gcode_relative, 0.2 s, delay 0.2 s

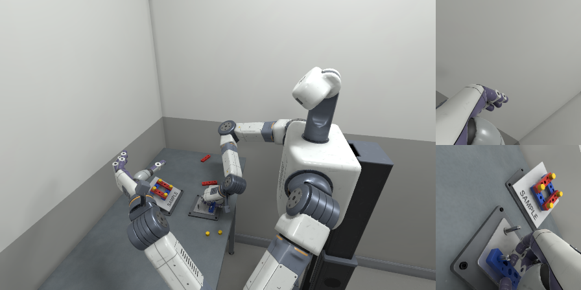R 405 -97 14, 1 -36 -93, 100 2 0, 9, tips 18 30 107, 18 63 108, 7 45 65, -10 42 58, -22 41 53. L 543 188 426, 3 -99 13, -99 -5 -14, 96, tips 15 12 123, 21 -106 124, 4 -106 125, -13 -107 122, -28 -104 102. Camera 204 693 784, 19 -86 -48, -97 -22 0

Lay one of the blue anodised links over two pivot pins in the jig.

T1 G91 G1 X0.0 Y0.0 Z0.0 A0.0 B0.0 C0.0 S14.7
T1 M100 (thumb) 0.0 -4.8 0.7
T1 M100 (index) -0.1 4.5 -0.2
